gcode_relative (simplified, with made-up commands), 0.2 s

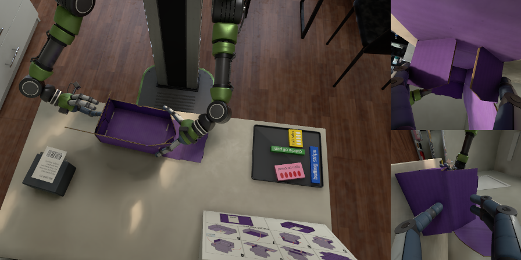R 446 -198 92, 17 98 8, -1 -8 100, 51, tips 0 -33 145, 12 34 147, -12 34 147. L 483 44 49, -11 -87 -48, 99 -4 -14, 126, tips 0 88 139, 12 -84 142, -12 -89 139. Base. Camera 879 194 1034, -39 -3 -92, -12 99 2

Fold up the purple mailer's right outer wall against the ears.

T1 G91 G1 X0.5 Y0.7 Z-5.3 A-0.4 B-0.1 C-0.4 S48.9
T1 M100 (thumb) 0.0 -2.8 1.2
T1 M100 (index) 0.0 0.7 0.4
T1 M100 (middle) 0.0 2.3 0.5
